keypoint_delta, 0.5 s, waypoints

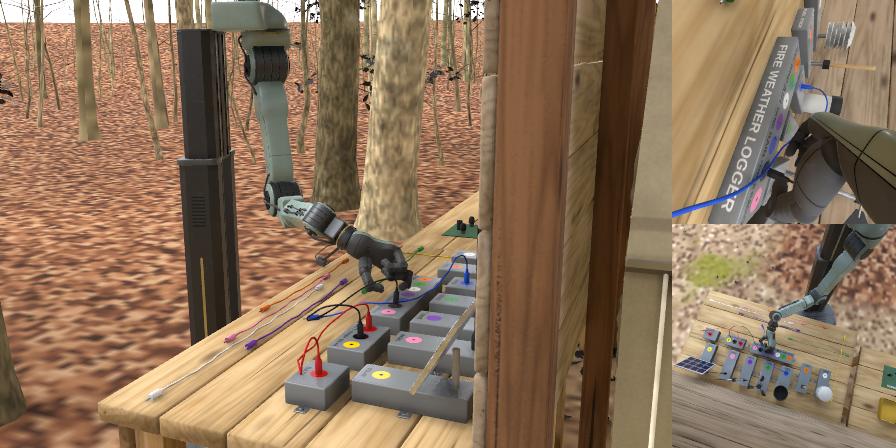R 128 548 1649, 29 54 -79, 92 7 39, 23, tips 22 27 129, 22 86 131, 7 52 89, -13 49 80. Base. Camera 625, 0 23 97, 100 2 0

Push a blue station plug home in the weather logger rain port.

R493491515501501501501501501t500499500i500500500m500500500r500500500 B500500501
